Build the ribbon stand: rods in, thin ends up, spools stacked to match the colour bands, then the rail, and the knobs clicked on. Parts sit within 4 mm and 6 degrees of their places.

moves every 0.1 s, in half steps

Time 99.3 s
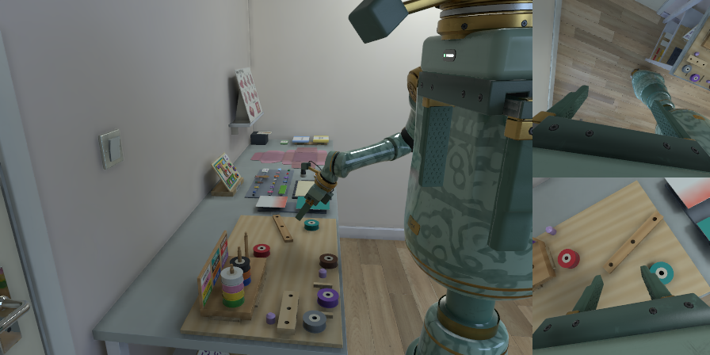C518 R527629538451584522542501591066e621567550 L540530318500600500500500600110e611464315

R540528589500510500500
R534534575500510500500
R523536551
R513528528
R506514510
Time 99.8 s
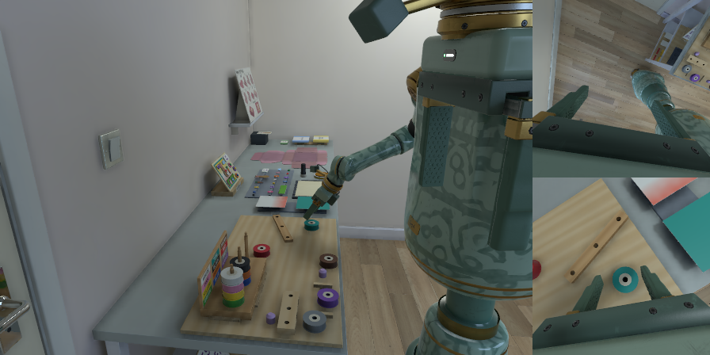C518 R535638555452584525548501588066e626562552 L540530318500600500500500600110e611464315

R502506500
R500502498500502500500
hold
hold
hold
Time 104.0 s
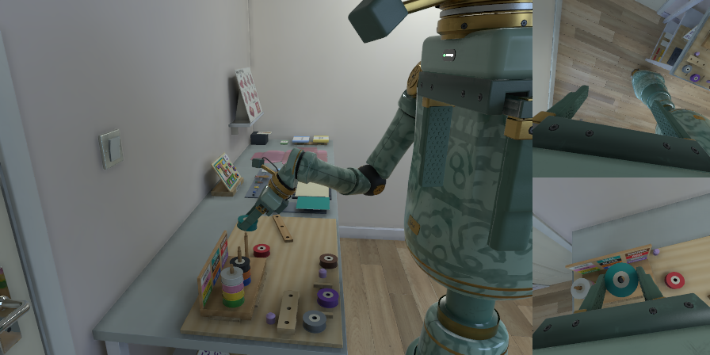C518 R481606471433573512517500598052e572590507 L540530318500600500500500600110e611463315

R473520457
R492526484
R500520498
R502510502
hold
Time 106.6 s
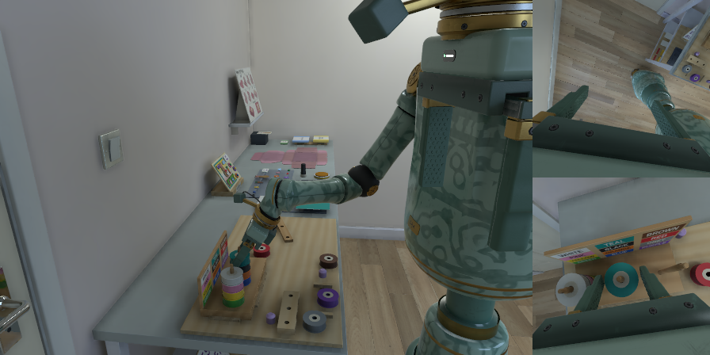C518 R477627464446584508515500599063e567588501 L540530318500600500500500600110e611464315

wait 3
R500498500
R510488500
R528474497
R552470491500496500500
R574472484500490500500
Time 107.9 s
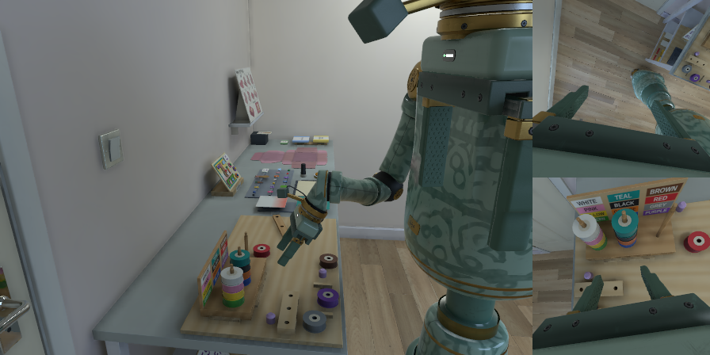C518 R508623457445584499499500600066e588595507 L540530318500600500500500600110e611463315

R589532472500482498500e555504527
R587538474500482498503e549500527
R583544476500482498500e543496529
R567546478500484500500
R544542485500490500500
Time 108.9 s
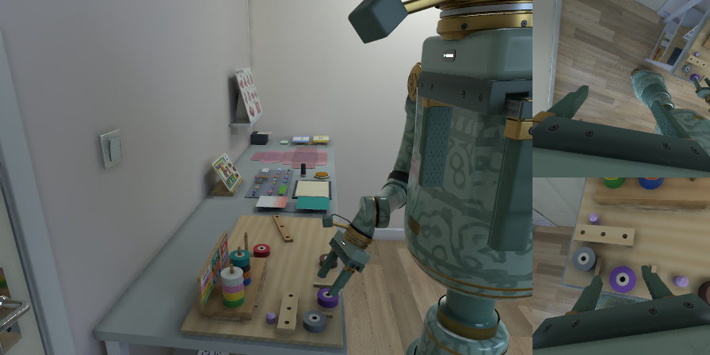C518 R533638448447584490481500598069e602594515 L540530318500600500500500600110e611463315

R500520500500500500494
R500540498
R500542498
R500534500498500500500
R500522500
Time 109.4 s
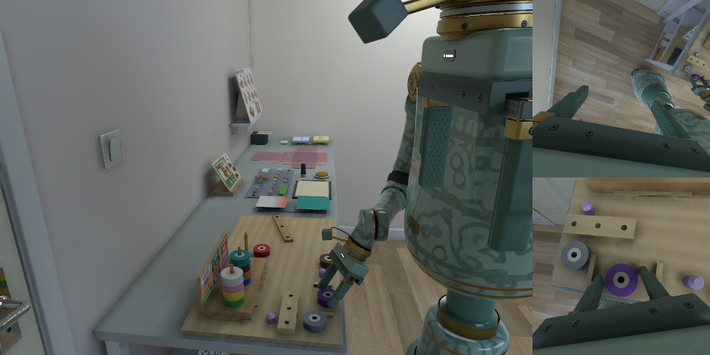C518 R533647448447584489481500598063e601594515 L540530318500600500500500600110e611463315

R500510500
hold
R500500500
R500500500500500500480
hold
hold
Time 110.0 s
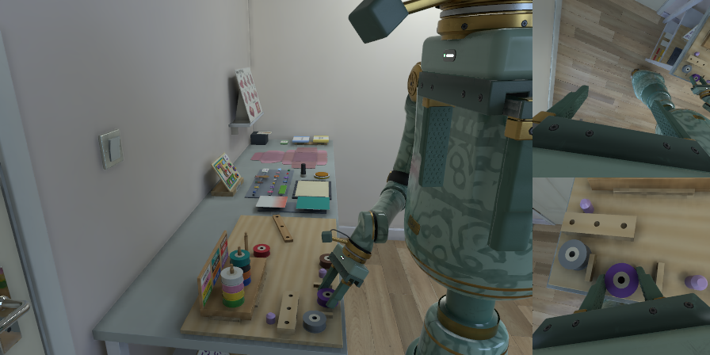C518 R532648448447584489480500598052e601594515 L540530318500600500500500600110e611463315

hold
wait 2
R500478502e494498506
R494454504
R478436517500506504500
R461426529500512506500
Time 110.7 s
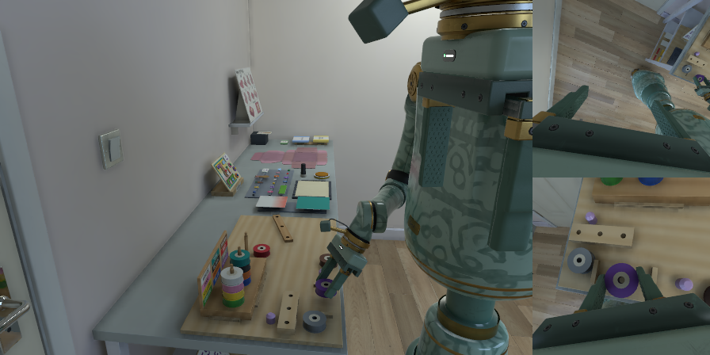C518 R530639450446584490482501598052e600594516 L540530318500600500500500600110e611464315

R447428537500514508500
R439432542500514508500e474496505
R433436546500514508500
R431442550500514508500
R431446550500514508500
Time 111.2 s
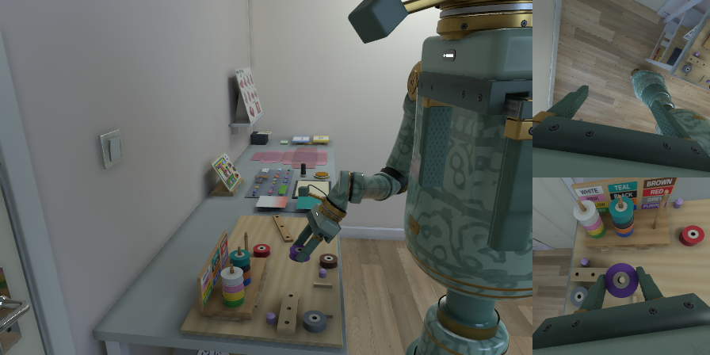C518 R514621462440580497495500600052e594593517 L540530318500600500500500600110e611463315

R429448550502512508500
R427452552502512508500e456488507
R423456554500514508500e454484511
R421460554500514508500e454484509
R423468554500514508500e458482509
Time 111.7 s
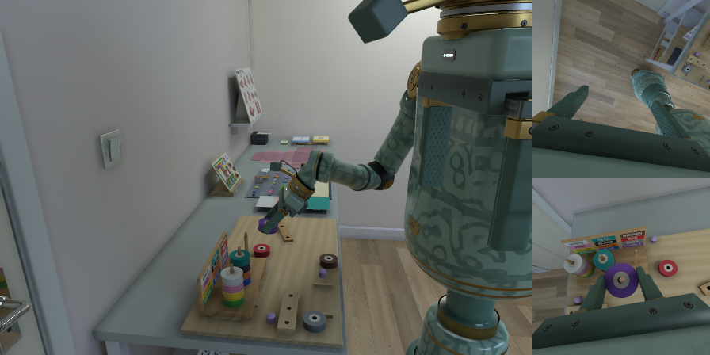C518 R494608476435575505508500600052e582589519 L540530318500600500500500600110e611463315

R429484550500512508500e464482511
R437500544498510506500
R461514527500506504500
R486522510
R500518500
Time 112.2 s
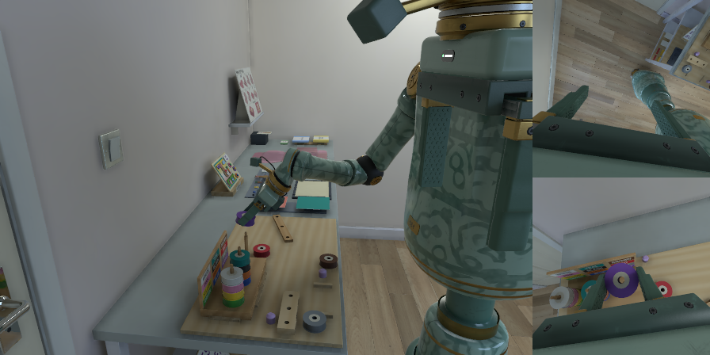C518 R480609486432573511515500599052e576586521 L540530318500600500500500600110e611463315

R504510500
R502504500
hold
hold
hold
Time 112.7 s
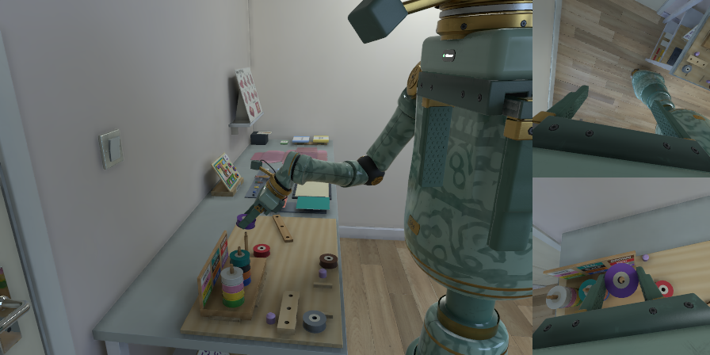C518 R480611486432573510515500599052e576586521 L540530318500600500500500600110e611463315

R502514498498500500500
R500528498
R502532500
R502528500
R502522502
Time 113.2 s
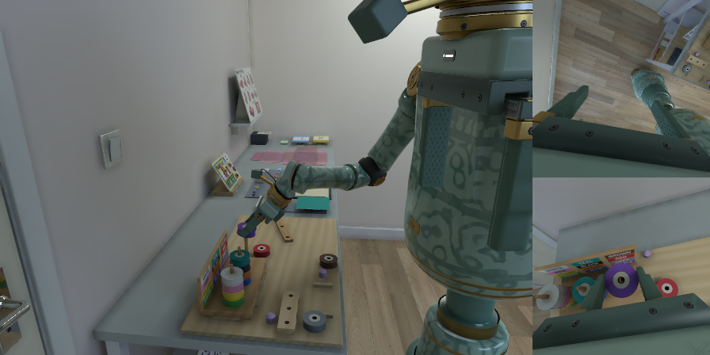C518 R481618485432573510515501599052e578587521 L540530318500600500500500600110e611463315

R502518500500500498500
R500520500498500484500
R498524500495500470500
R496532500495500474500
R496544500498500484500e482494494
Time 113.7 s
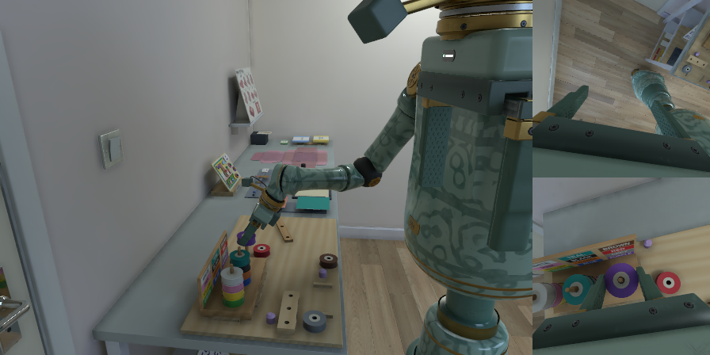C518 R480625485445583508515501599052e574587518 L540530318500600500500500600110e611463315

R500556500
R502562500
R502560500500498500500
R500552500
R500534500
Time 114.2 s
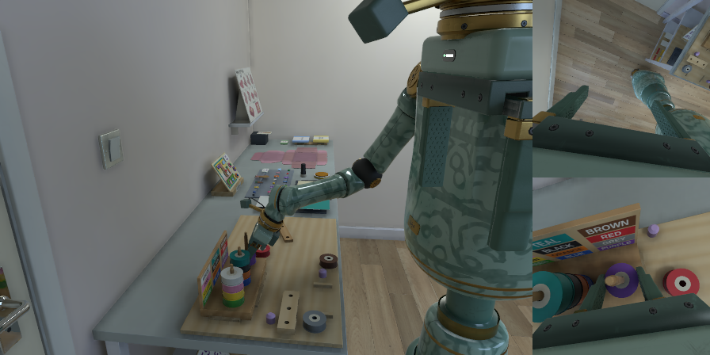C518 R480641485447584507514501599052e573587516 L540530318500600500500500600110e611463315

R502518500
R502506500
hold
R500500500
hold
R500500500500500500511
hold
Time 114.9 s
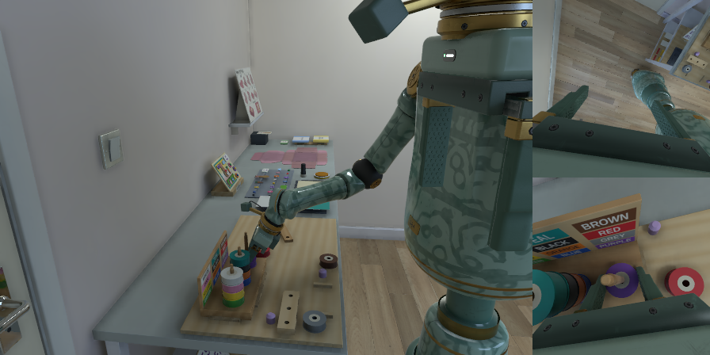C518 R480642485447584507514501599053e573587515 L540530318500600500500500600110e611463315

hold
R500498500
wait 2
R504496500
R520482497
R538468491
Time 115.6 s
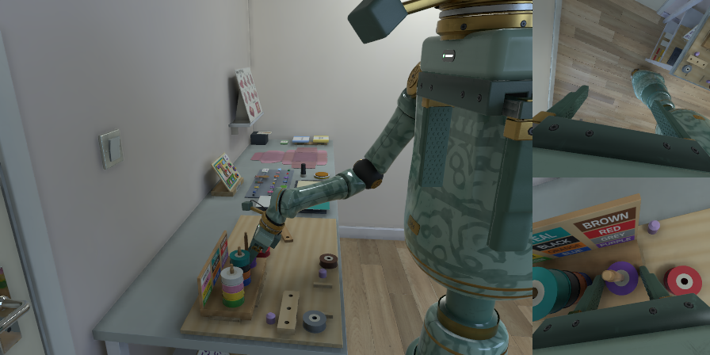C518 R482641485447584507514501599063e575588516 L540530318500600500500500600110e611463315

R553460471500490500500
R565460446500480500500
R566466430500474500500e528506507
R562474420500472500503e520506501
R558482415500470500500
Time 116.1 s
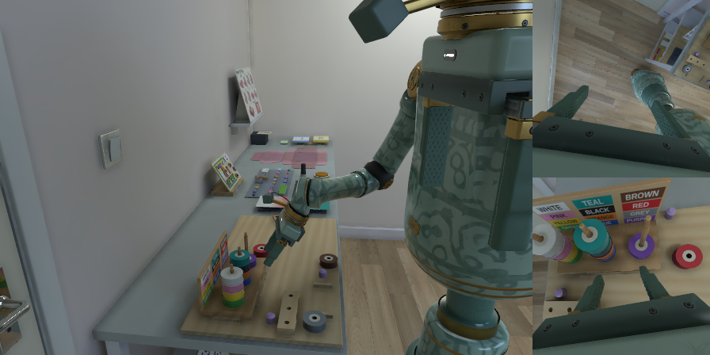C518 R498631470446584498497500600063e583590519 L540530318500600500500500600110e611463315

R556488413500470500500
R556492413500470498500
R554496411500470498505
R552502409500470500500
R550506409500470500500e497508470
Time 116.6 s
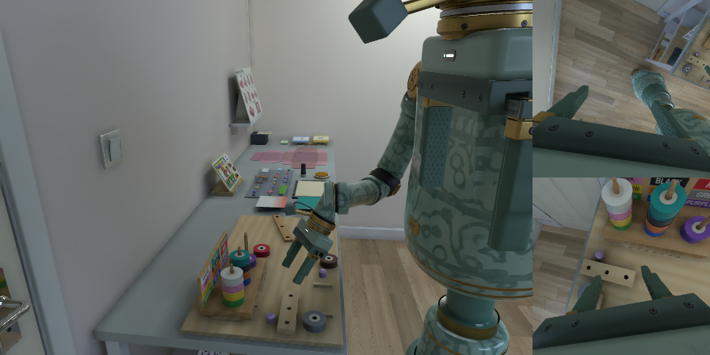C518 R512630445449584483469500595068e586593511 L540530318500600500500500600110e611463315

R548514411500470500500e493506470
R544524417500472500500e493506470
R532532439498478500500
R519532466498488500500
R508522486
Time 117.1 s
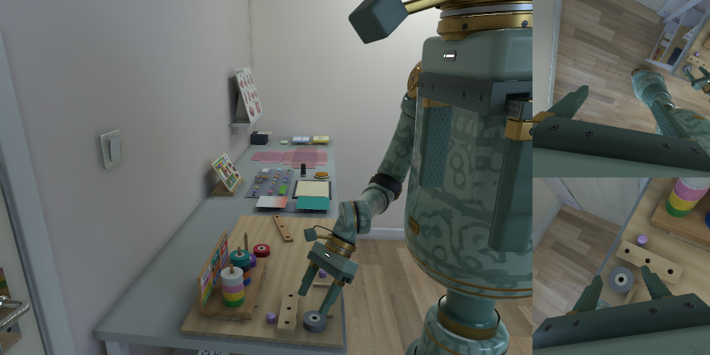C518 R522636426453584473449500586068e584594505 L540530318500600500500500600110e611463315

R502510498500498498500
hold
hold
hold
R500500500
R500504500500500502495
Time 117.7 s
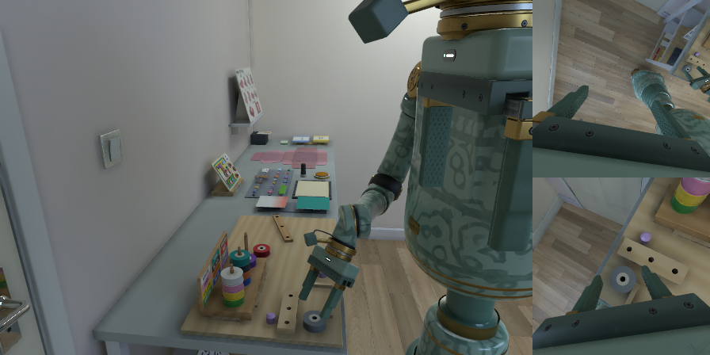C518 R522638426454584472448500586068e584594504 L540530318500600500500500600110e611463315

R500520500
R500538500
R500540500
R500534500
R502522500
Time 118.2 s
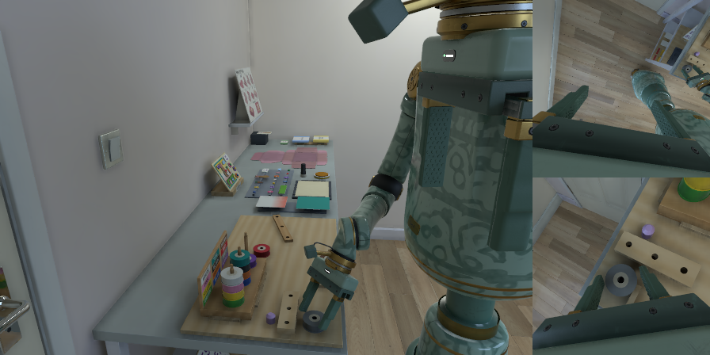C518 R522646426453584472448499585063e585595504 L540530318500600500500500600110e611463315

R502510498
hold
R500500500
R500500502498500500480
hold
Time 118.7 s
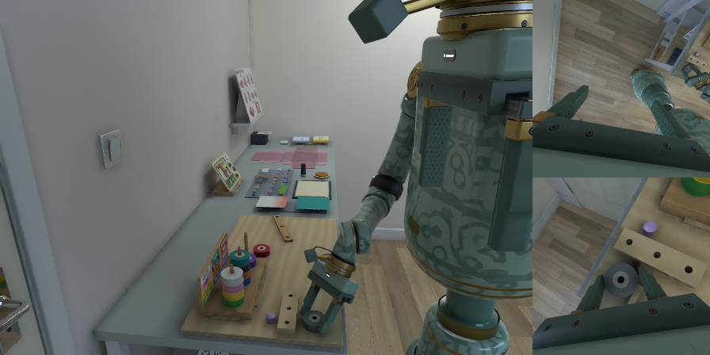C518 R522648425454584472448500585052e585595504 L540530318500600500500500600110e611463315

hold
R500500502
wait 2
R498476504
R494452510502504500500
R481434530500512504500
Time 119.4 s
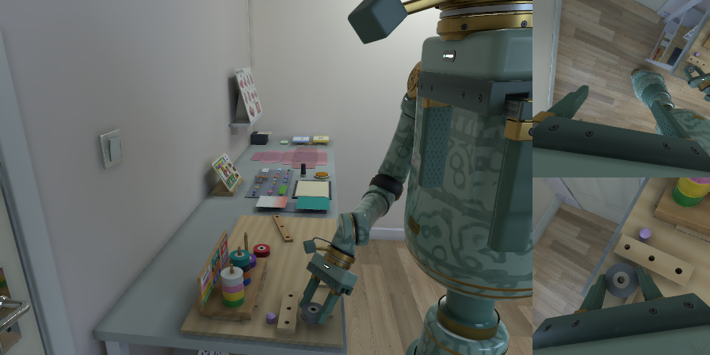C518 R521641427453584473450500587052e585595504 L540530318500600500500500600110e611463315

R467424547498522506500e501496520
R458426561498526506500
R450432567498526508500
R446438571498526508500
R444442575500528508500
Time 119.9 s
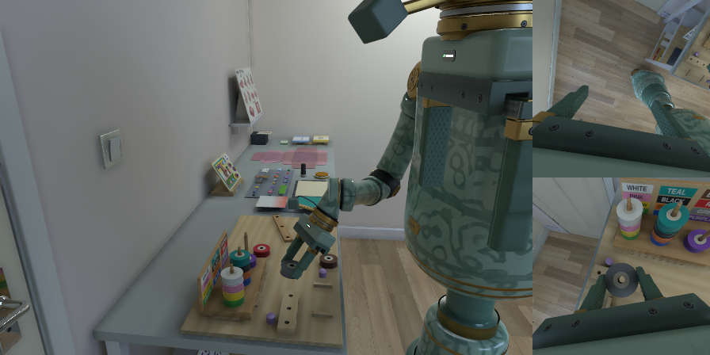C518 R508622446442580484472499596052e585593510 L540530318500600500500500600110e611463315

R444446579500528508500
R444448579498528508500
R442454579498526508500e480488518
R442458581500526508500e477486521
R440462584500528508500
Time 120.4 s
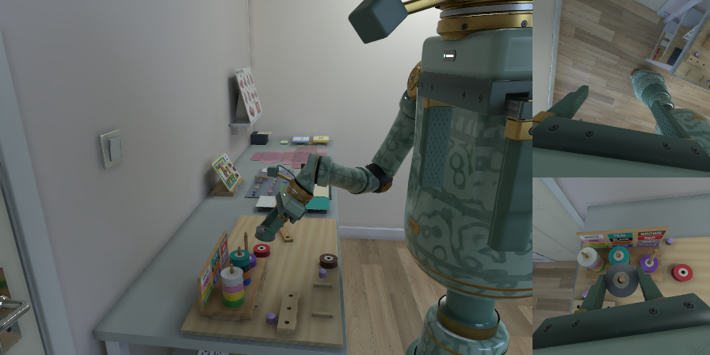C518 R493609468435576499498499600052e581591515 L540530318500600500500500600110e611464315

R440468584498526508500
R442482581498524506500
R450498571498520506500
R469514545500512504500
R488524518
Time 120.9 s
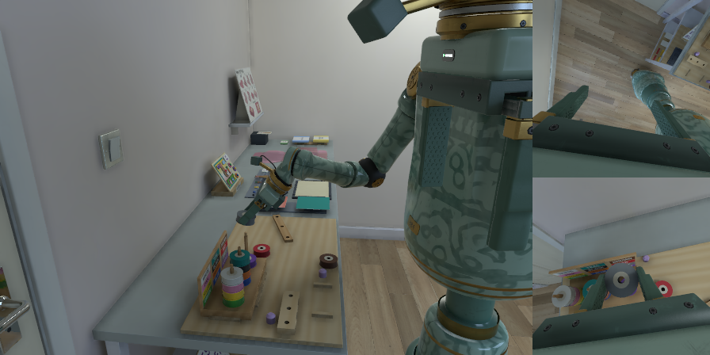C518 R480608486432573510515501599052e577588519 L540530318500600500500500600110e611464315

R500520502
R502510500
hold
hold
hold
R502514498498502496500
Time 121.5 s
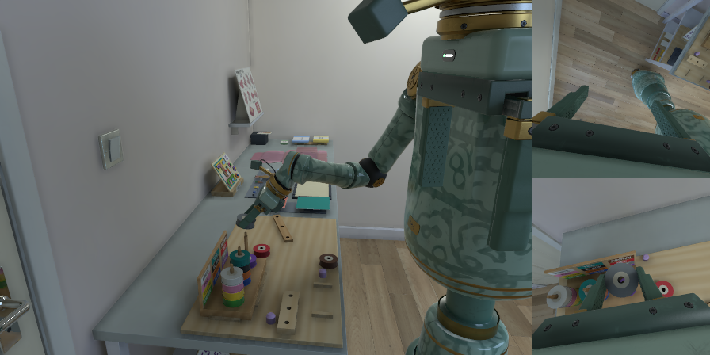C518 R481611486432573510515500599052e577588519 L540530318500600500500500600110e611464315

R502528498498502490500e494498498
R502532498
R502528500
R502522500
R502518500500500498500
